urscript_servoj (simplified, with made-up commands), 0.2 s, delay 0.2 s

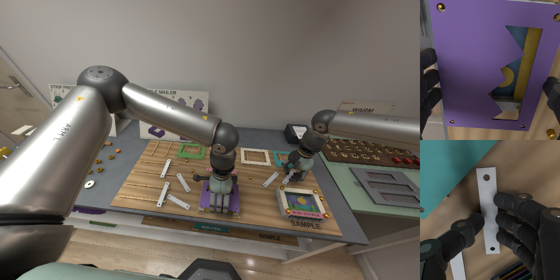R joints 107 46 -126 94 -67 10 -93, 551 -330 31, 0 -2 -100, -64 -76 1, 11, tips 0 -15 145, 23 13 146, 0 13 147, -23 13 146. L joints 106 11 -109 116 -69 8 14, 395 -1 65, -2 -1 -100, 100 -1 -2, 106, tips 0 65 144, 23 -59 146, 0 -59 147, -23 -59 146. Torso joints 672. Base. Camera 137 8 604, 72 8 -69, 11 -99 0
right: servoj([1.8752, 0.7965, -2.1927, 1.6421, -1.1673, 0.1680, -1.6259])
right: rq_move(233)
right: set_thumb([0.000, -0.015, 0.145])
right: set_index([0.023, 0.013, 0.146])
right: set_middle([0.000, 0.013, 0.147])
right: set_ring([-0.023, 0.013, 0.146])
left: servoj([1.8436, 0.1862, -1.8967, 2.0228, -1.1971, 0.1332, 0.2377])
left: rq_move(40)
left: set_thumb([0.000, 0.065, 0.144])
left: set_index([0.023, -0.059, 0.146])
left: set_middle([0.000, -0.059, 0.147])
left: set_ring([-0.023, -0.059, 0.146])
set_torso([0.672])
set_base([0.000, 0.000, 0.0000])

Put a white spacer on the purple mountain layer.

right: set_middle([0.000, 0.014, 0.146])
right: set_ring([-0.023, 0.012, 0.146])
left: servoj([1.7987, 0.1754, -1.9300, 2.0038, -1.1769, 0.0824, 0.2231])
left: rq_move(70)
left: set_thumb([0.000, 0.056, 0.146])
left: set_index([0.023, -0.055, 0.147])
left: set_middle([0.000, -0.055, 0.147])
left: set_ring([-0.023, -0.054, 0.147])
